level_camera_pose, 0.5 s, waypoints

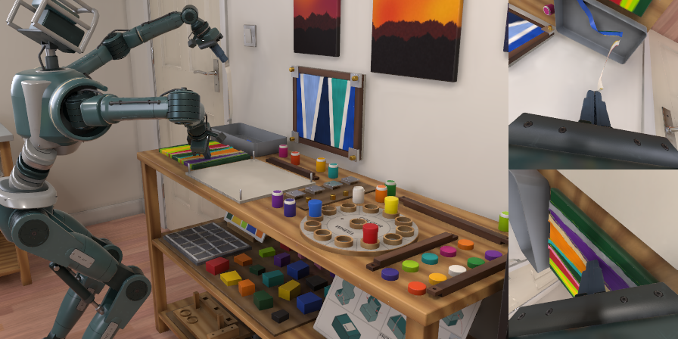R -178 511 1860, 13 77 63, -15 64 -75, 0. L -123 205 2147, 56 81 20, -60 23 76, 1. Base. Camera 541, -1 29 96, 100 3 0
R455628715513577563485564425000 L469551787556581520440523576001 B500500500

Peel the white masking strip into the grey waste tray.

R456629715513577562485564424000 L469551787556581520440523577000
